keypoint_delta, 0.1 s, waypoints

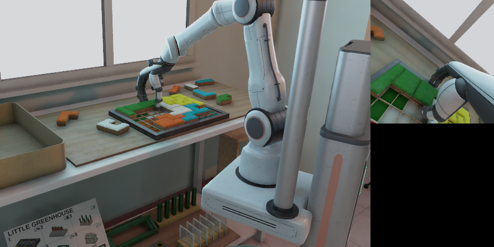R -129 521 1550, 0 100 1, -67 0 74, 73, tips 21 18 177, 34 112 178, 9 113 178, -14 60 81, -31 59 74. Base. Camera 570, 2 37 93, 100 -4 0

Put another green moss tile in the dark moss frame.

R499499500506500496498501505t500498500i500505500m500505500r500498506l501498506 B500500500
